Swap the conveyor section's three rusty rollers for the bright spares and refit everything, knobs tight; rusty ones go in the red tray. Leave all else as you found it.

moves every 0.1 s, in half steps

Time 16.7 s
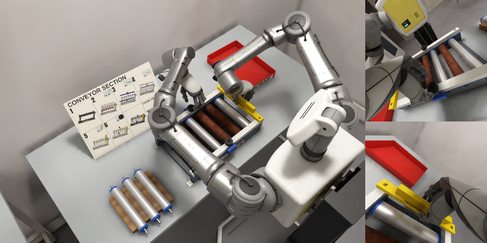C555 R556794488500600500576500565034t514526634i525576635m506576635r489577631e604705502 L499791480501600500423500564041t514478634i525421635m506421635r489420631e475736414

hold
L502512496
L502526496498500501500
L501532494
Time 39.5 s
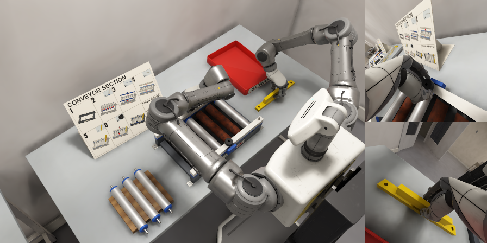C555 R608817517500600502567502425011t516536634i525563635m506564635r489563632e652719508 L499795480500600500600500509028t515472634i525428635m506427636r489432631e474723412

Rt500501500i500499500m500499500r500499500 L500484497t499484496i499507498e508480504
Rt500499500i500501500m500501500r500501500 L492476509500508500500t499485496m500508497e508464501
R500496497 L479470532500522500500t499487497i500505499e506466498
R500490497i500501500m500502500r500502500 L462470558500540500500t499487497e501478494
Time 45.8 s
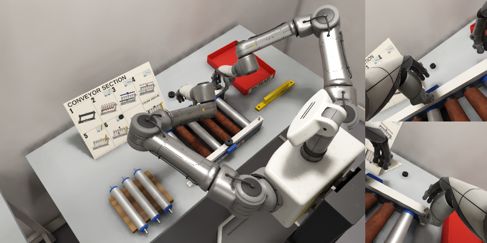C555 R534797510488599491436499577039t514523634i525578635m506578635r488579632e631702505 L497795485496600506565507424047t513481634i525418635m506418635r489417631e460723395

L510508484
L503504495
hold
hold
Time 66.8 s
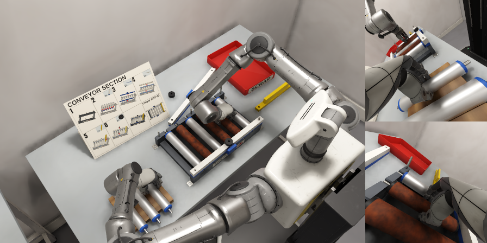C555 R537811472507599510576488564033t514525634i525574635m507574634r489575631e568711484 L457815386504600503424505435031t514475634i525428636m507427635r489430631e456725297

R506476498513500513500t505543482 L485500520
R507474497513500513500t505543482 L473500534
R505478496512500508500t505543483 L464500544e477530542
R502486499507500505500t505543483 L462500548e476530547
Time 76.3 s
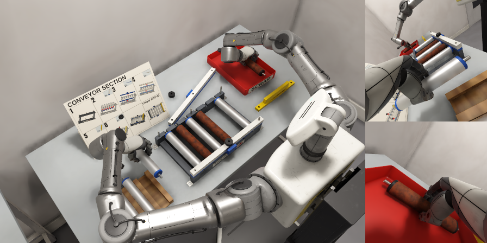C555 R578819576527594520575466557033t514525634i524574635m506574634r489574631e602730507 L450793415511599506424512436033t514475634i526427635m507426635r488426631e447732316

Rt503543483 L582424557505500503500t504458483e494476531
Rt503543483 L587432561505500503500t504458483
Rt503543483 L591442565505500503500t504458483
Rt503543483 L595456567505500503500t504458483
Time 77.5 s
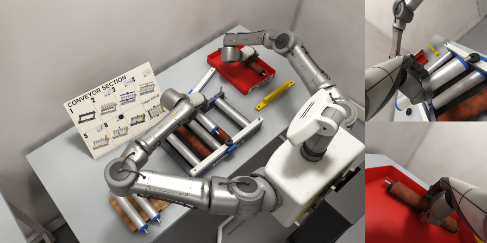C555 R579819576527594520575466557033t514525634i524574635m506574634r489574631e602730507 L509780460502599515423511437033t514475634i526427635m507426635r489426631e445731358

Rt503543483 L595538567508498504500t504458483e524546606
Rt503543483 L593546564508498504500t504458483
Rt503543483 L587554561507500502500t504458483
Rt503543483 L571562551505500503500t504458483
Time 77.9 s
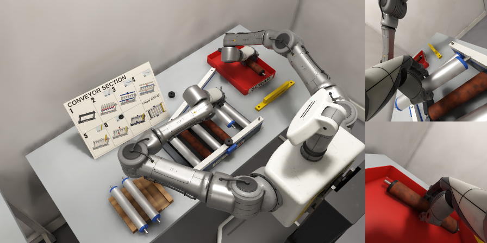C555 R579819577527594520575466557033t514525634i524574635m506574634r489574631e602730507 L526789472500598518423512437033t514475634i526427635m507426635r489426631e451741379

Rt503543483 L552570536505500503500t504458483
Rt502543483 L527560517t504458483
Rt502543483 L507544502t504458483
Rt502543483 L499522496t504458483
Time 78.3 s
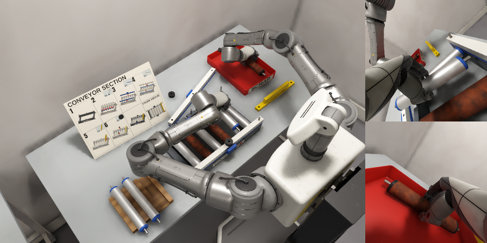C555 R579819577527594520575466557033t514525634i524574635m506574634r489574631e602730507 L533802477499598520423512437033t514475634i526427635m507426635r489426631e456753386

Rt502543483 L497508497t504458483
Rt502543483 Lt504458483
Rt502543483 L500498497t504458483
Rt502543483 Lt504458483
Rt502543483 Lt504458483
Rt502543483 Lt504458483
Rt502543483 Lt504458483
Rt502543483 Lt504458483
Rt502543483 L499496496t504458483
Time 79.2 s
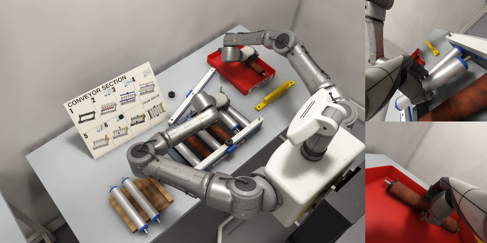C555 R579819577527594520575466557033t514525634i524574635m506574634r489574631e602730507 L533803477499598520423512437033t514475634i526427635m507426635r489426631e456754386

Rt502543483 Lt504458483
Rt502543483 Lt504458483
Rt502543483 Lt504458483
Rt502543483 Lt504458483i496525491
Rt501543483 L499500496t504458483
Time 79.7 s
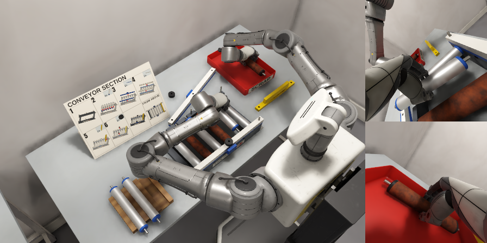C555 R579819577527594520575466557033t514525634i524574635m506574634r489574631e602730507 L532803477499598520423512437033t514475634i525427635m507426635r489426631e456754386

Rt501543483 L497508493t504458483
Rt501543483 L497512490500498500500t504458483
Rt501543483 L502512490t504458483
Rt501543483 L508510488t504458483
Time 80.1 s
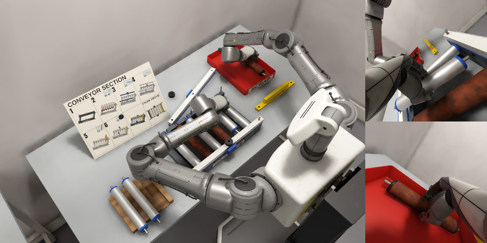C555 R579819577527594520575466557033t514525634i524574635m506574634r489574631e602730507 L532806476498598520424512436033t514475634i524427635m507426635r489426631e455757384

Rt501543483 L510506487t504458483
Rt501543483 L510502487t504458483
Rt501543483 L507498489t504458483
Rt501543483 L506496495t504458483
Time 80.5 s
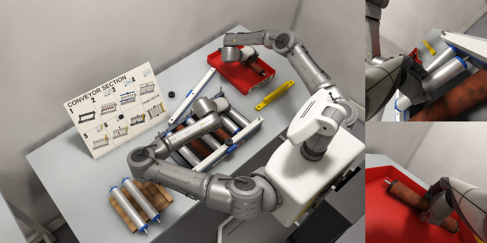C555 R579819577527594520575466557033t514525634i524574635m506574634r489574631e602730507 L534808474498598520424512436033t514475634i524427635m507426635r489426631e456759384

Rt501543483 L507496499t504458483
Rt501543483 L510496502t504458483r499508497
Rt501543483 L508496504t504457483i498524491
Rt501543483 L506496501t504457483
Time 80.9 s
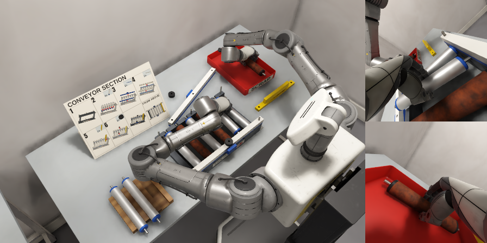C555 R579819577527594520575466557033t514525634i524574635m506574634r489574631e602730507 L535808475498598520423512437033t514476634i524428635m507427635r488426631e456759385

Rt501543483 L499496493t504457483i499523492r500507498
Rt501543483 L497496490t504457483i499523492
Rt501542483 L498496491t503457483
Rt500542483 Lt503457483
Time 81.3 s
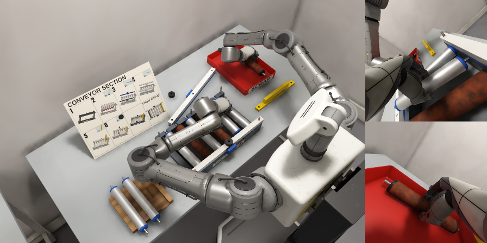C555 R579819577527594520575466557033t514525634i524574635m506574634r489574631e602730507 L535808474498598520424512437033t514476634i525427635m507427635r488426631e456759384

Rt500543483 Lt503457483
Rt500543483 Lt503457483
Rt500543483 Lt503457483
Rt500542483 Lt503457483
Rt500542483 L505498493t503457483
Rt500542483 L511498488499502498500t503457483
Rt500543483 L513498484t503457483
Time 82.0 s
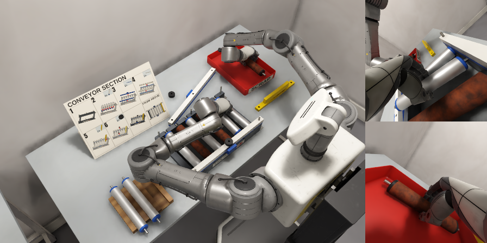C555 R579819577527594520575466557033t514525634i524574635m506574634r489574631e602730507 L536808473499598520424512437033t514476634i525427635m507427635r488426631e456760384

Rt500543483 L512498486t503457483
Rt500542483 L508500488499500498500t503457483r500506498
Rt500542483 L503504495495500497500t503457483
Rt500542483 L500506497492500493500t503457483
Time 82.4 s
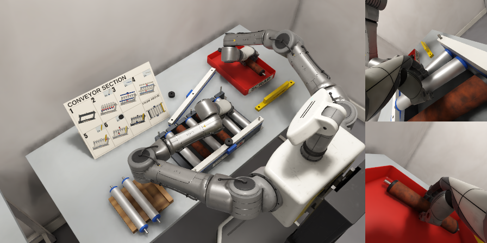C555 R579819577527594520575466557033t514525634i524574635m506574634r489574631e602730507 L537808471500598519424512437033t514476634i525427635m507427635r488426631e456760384

Rt500542483 L500508497491498492500t503457483
Rt500542483 L497510497491498492500t503457483
Rt500542483 L499510498492500493500t503457483
Rt500542483 L500506500493502495500t503457483
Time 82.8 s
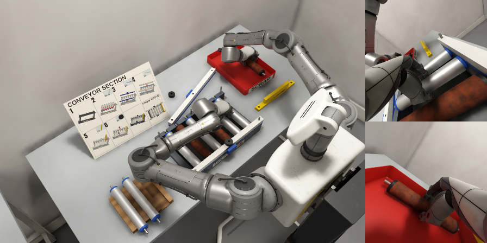C555 R579819577527594520575466557033t514525634i524574635m506574634r489574631e602730507 L537811471506599512425512435033t514476634i525427635m507427635r488426631e456760384

Rt499542483 L503504500495502497500t503457483
Rt499542483 L502502499497502497500t503457483
Rt499542483 L500502497499500498500t503457483
Rt499542483 L500502497t503457483
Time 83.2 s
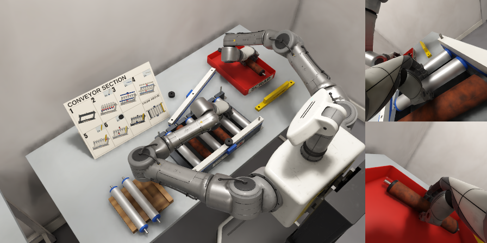C555 R579819577527594520575466557033t514525634i524574635m506574634r489574631e602730507 L537812471509599509424513436033t514476634i525427635m507427635r488426631e456759385

Rt499542483 Lt503457483
Rt499542483 Lt503457483
Rt499542483 Lt503457483
Rt499542483 Lt503457483
R500500497t498523494i500488497m500493498r500497499 L500504497t501477494i498512497m500506498r500503499
R500498497t500501500i500499500m500499500r500499500 L500502497t500499500i500501500m500499500r500501500
Rt500499500i500501500m500501500r500501500 Lt500501500i500499500r500499500
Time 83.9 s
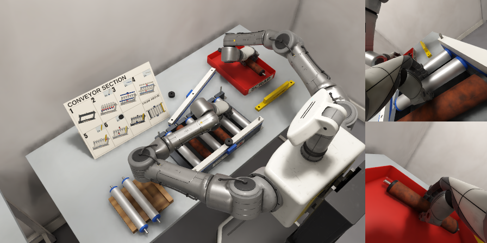C555 R579819577527594520575466557034t514524634i525574636m506574635r489575631e602730507 L537812471509599510425513436033t514476634i525427636m507427635r488426631e456760384

Lm500499500
Rt500500499i500501500m500501500r500501500 Lt500500499i500500499m500498500r500499500
Rm500501500r500502500 Lt500501500i500499500r500499500
Rt499496500i499505500m500505500r500505500 Lt499505500i500496500m500493500r500495500
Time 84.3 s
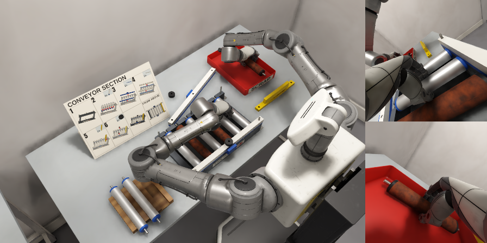C555 R579819576527594520575466557038t514522634i524576636m506576635r489576631e602730507 L537812471509599509425513436036t514478634i525425635m507426635r488424631e456760384

Ri500505500m500506500 Lt499505500i500494500m500491500r500494500
Rt500498500i500503499m500507500r500502500 Lt499504500i500496500m500490500r500496500
Ri501500500m500507501 Li500499500m499489500
Rt500501500i501499500m500503501 Lm499488501r500501500
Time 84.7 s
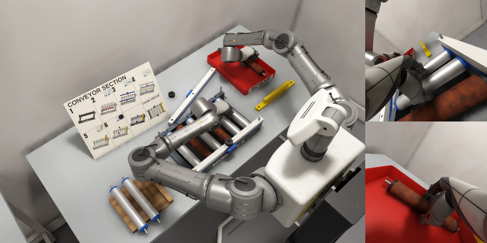C555 R578819576527594520575466557043t514521634i524580635m506580634r489580631e601730507 L537812471509599509424512436039t514477634i525420635m507425634r488419631e456759385

Rt500505500i500497500m500500501 Lt499504499m499487501
Rt501513499i500493499m500497500 Lm499487502
Rt502520496i499489498m500495499 Lm499486502
Rt500497500i500502500m500500501 Lt499506500m499486502
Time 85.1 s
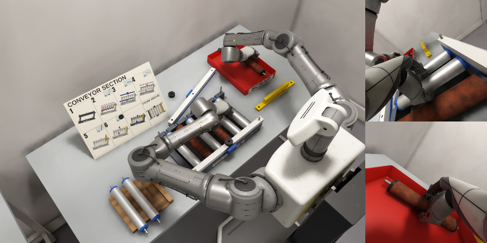C555 R579819576527594520575466557035t515526634i525578635m506578635r489580631e602730507 L537812471508599509424513436038t514476633i525420635m506423634r488420631e456759385

Rm500501500
R502488499t499495501m500501500 L503498500t499506501m500486503
R502474499 L503484500t499506501m500486503
R502456499t500500501 L503460500t499505501
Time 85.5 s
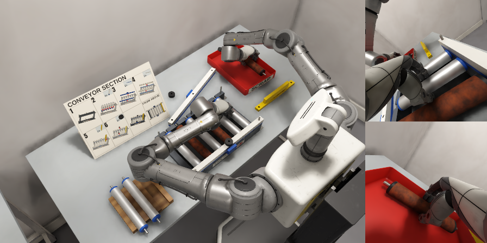C555 R579816576527594520575466557042t514521634i525580635m506579635r489580631e602728507 L537810471509599510424513436048t513481634i525420635m506414636r488420631e456758385

R503438497t500501500 L502434499t500499500e494444512
R501416494 L493410488t501497500m500504500
R498396488 L480394475t501496500m500511499
R495384471 L461398457m500511499
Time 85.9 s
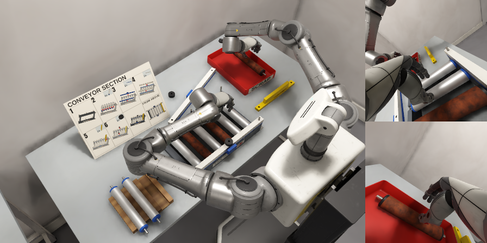C555 R579800576527594521575466557041t514522634i525580635m506580635r489580631e606716506 L535793470508599509424512436047t514479634i525420635m506413637r488420631e453745383

R488386450498500501500 L443414438498500501500m500507499
R481404425497500503500 L430438423
R476428404495500504500 L421460415496500501500
R472452389495500504500 L416478411
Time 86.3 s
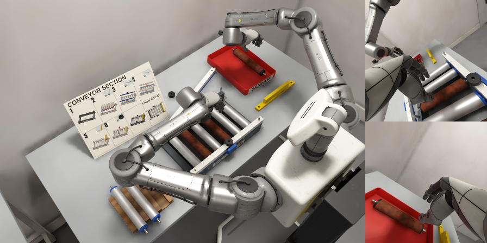C555 R575780561524595520575469558041t514522634i525580635m506580635r489580631e612700503 L521779455507599509425511435042t514478634i525420635m506420636r488420631e446732364

R473472383495500504500e493460482 L416490411
R469486379494500502500 L415498410
R468494377493500503500 L413500411497500503500e501474383
R464500378494500505500 L415500410e511470389
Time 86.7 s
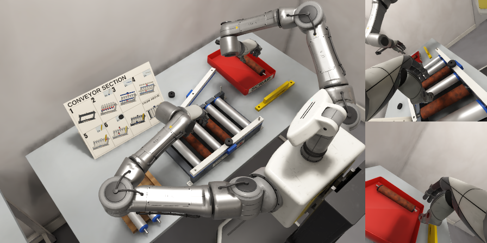C555 R569776540522596518575472559041t514522634i525580635m506580635r489580631e612692499 L505778438507599508425511435042t514478634i525420635m506420636r488420631e444727337

R460502380494500505500 L416500411496500501500
R455502383493500503500 L416500411496500501500
R449500385493500503500e434484469 L415500410494500502500
R443502387494498505500e425480460 L415500410
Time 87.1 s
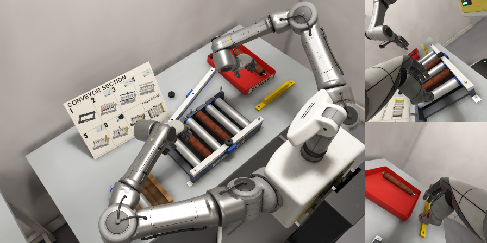C555 R560776515518597515576476561041t514522634i525580635m506580635r489580631e602688495 L487778420506600507425510435042t514478634i525420635m506420636r488420631e449721314

R438500388494498505500e426492465 L415500410
R436502392494500505500e425504468 L416500411497500503500
R432504396492500506500e419494450 L417504413
R429512398492498506500e414496441 L417512413494500502500
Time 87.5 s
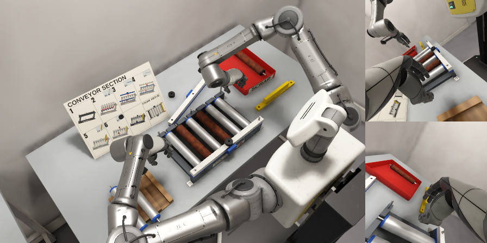C555 R545776489514598512576482562041t514522634i525580635m506580635r489580631e586686486 L467778399505600506425508435042t514478634i525420635m506420636r488420631e458714298

R427520400494498505500e416514447 L419524411
R432538406494500505500e419536457 L424542418
R440560415495500507500 L434564427
R452582431497498505500 L447584443497500503500
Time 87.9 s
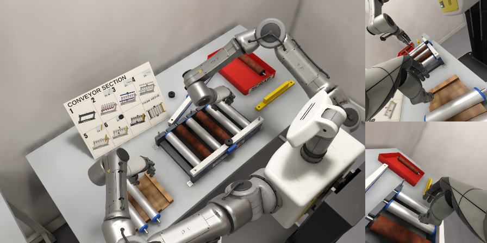C555 R531782471511599509576485563041t514522634i525580635m506580635r489580631e569691475 L452785383505600505425507435042t514478634i525420635m506420636r488420631e462712291

R466598451 L465598459
R481592469497500503500 L481588477
R493568485 L494560489
R501538494 L502532496
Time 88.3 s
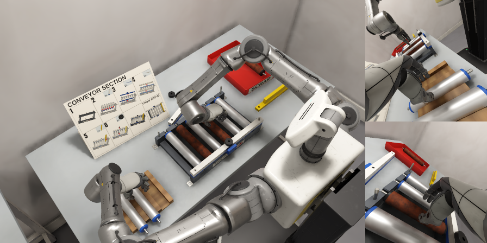C555 R524800462510599508576487564041t514522634i525580635m506580635r489580631e559704472 L445804376505600504425507435042t514478634i525420635m506420636r488420631e460717293

R504514499 L505512496
R504504499 L503502497
hold
hold
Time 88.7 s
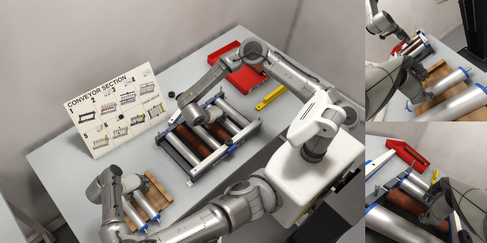C555 R524804462510599508576488564041t514522634i525580635m506580635r489580631e559706472 L445806376504600504424506435042t514478634i525420635m506420636r488420631e459718293

hold
hold
hold
R504498499
R506498501 L505496503
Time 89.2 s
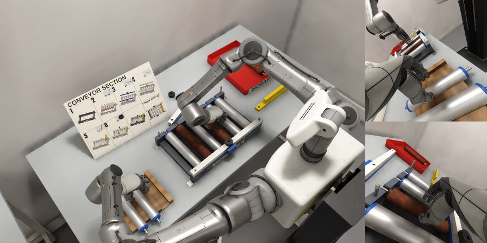C555 R524804462510599508576488564041t514522634i525580635m506580635r489580631e559706472 L445806376504600504425506435042t514478634i525420635m506420636r488420631e459718293

hold
hold
hold
R504508502 L506516498498500501500
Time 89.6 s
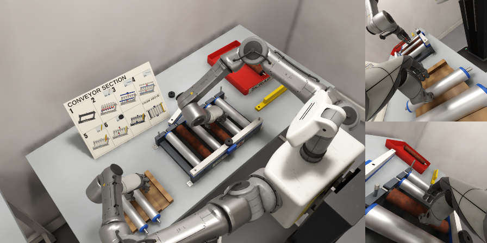C555 R525804462509599508576488564041t514522634i525580635m506580635r489580631e559706472 L445807376504600504425506435042t514478634i525420635m506420636r488420631e459718293

R504520502498498501500 L507534499
R504528502 L506540501
R503530500 L503536500
R504526499501500502500 L502520499
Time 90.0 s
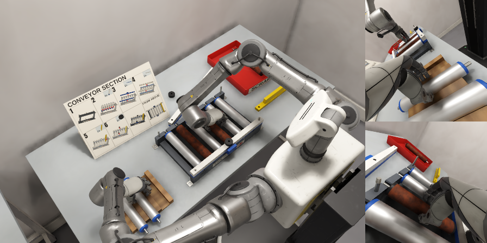C555 R525809462509599507575488565042t514522634i525580635m506580635r489580631e558710473 L446814376504600503425505435042t514478634i525420635m506420636r488420631e458721295

R504522499 L503506497
hold
R504506502
Rt500501500m500505502
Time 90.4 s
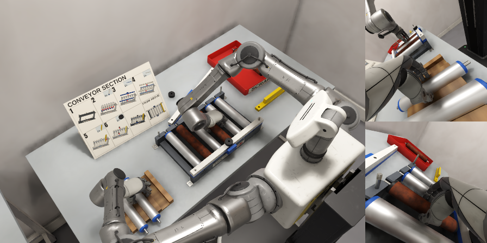C555 R525812462509599508575488565039t514522634i525580635m506576634r489580631e557711473 L446815376504600503424505435041t514478634i525420635m506420636r488420631e457722295

hold
Rm500506502 Lt500499500i500502500m500502500r500501500
Lt501496500i500505500m500506500r500504500
Rt500500499m500507501 Li500505500
Lt501495500i500505500m500506500r500504500
